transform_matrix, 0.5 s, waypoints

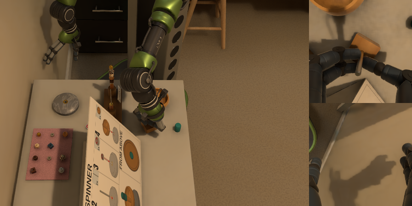R 288 -172 661, 49 0 -87, 86 -15 49, 126, tips 0 -75 146, 12 74 147, -12 74 147. L 339 372 813, -11 -14 -98, -7 99 -14, 0, tips 0 8 128, 12 -8 130, -12 -6 129. Base. Camera 900 814 1961, -46 -34 -82, -67 74 6
right matrix: 0.130 0.860 0.494 0.288 0.989 -0.148 -0.003 -0.172 0.071 0.489 -0.869 0.661; gripper: 0.126; thumb: 0.000 -0.075 0.146; index: 0.012 0.074 0.147; middle: -0.012 0.074 0.147
left matrix: -0.992 -0.068 -0.108 0.339 -0.052 0.988 -0.142 0.372 0.116 -0.135 -0.984 0.813; gripper: 0.000; thumb: 0.000 0.008 0.128; index: 0.012 -0.008 0.130; middle: -0.012 -0.006 0.129
base: 0.000 0.000 0.000

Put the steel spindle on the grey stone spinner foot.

right matrix: 0.130 0.860 0.494 0.289 0.989 -0.148 -0.003 -0.172 0.071 0.489 -0.869 0.661
left matrix: -0.991 -0.082 -0.108 0.340 -0.066 0.987 -0.143 0.372 0.118 -0.135 -0.984 0.835; gripper: 0.001; thumb: 0.000 0.003 0.126; index: 0.012 -0.002 0.127; middle: -0.012 -0.003 0.128
